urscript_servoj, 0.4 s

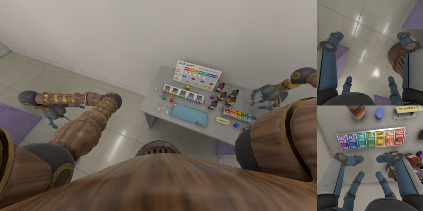R joints 96 101 -124 97 98 -56 -19, 409 -758 148, -1 0 -100, 97 24 -1, 60, tips 0 -40 179, 39 0 179, 0 40 178, -40 0 178. L joints -7 47 87 104 -48 -102 42, 437 651 72, 0 0 -100, 69 -73 0, 195, tips 0 110 179, 110 0 179, 0 -110 179, -110 0 179. Torso joints 419. Camera 97 -7 843, 44 -3 -90, -8 -100 0
servoj([1.6776, 1.7641, -2.1568, 1.6945, 1.7186, -0.9773, -0.3254]) # right
rq_move(177) # right
set_thumb([0.000, -0.040, 0.179]) # right
set_index([0.039, 0.000, 0.179]) # right
set_middle([0.000, 0.040, 0.178]) # right
set_ring([-0.040, 0.000, 0.178]) # right
servoj([-0.1247, 0.8274, 1.5168, 1.8234, -0.8459, -1.7770, 0.7309]) # left
rq_move(0) # left
set_thumb([0.000, 0.110, 0.179]) # left
set_index([0.110, 0.000, 0.179]) # left
set_middle([0.000, -0.110, 0.179]) # left
set_ring([-0.110, 0.000, 0.179]) # left
set_torso([0.419])

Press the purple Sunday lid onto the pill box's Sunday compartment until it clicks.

halt
